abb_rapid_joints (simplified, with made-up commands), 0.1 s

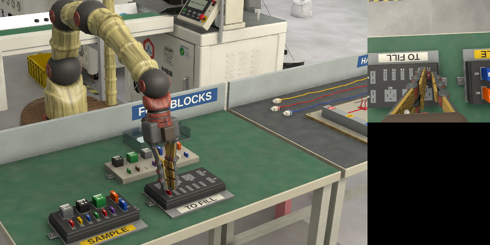R joints -11 16 54 39 1 57 -3, 779 152 70, 24 6 -97, 23 -97 0, 13. Torso joints 51. Base. Camera 2072 -308 848, -85 33 -40, 35 93 2
MoveAbsJ [-11.2,15.8,53.7,39.1,0.8,56.9,-2.8], v10, fine, tool0;
g_MoveTo 13.0;
Set_torso [51.2];
Set_base [0.0,0.0,0.0];

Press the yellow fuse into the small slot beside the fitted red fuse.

MoveAbsJ [-12.3,9.8,56.3,43.3,0.2,56.0,-1.4], v300, fine, tool0;
g_MoveTo 17.0;
Set_base [-0.1,0.0,0.0];
